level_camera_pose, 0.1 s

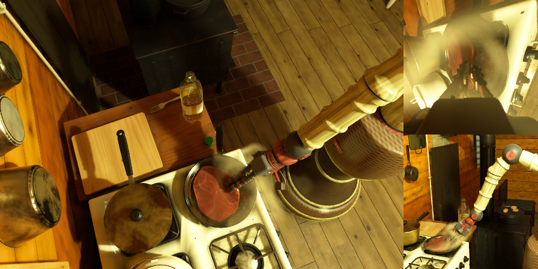R 110 1028 237, -62 74 -25, 69 67 27, 10. Camera 1081, 0 92 38, 100 0 0
R528757309438574475569567527010

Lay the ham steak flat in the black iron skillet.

R527757309438574475569567527040
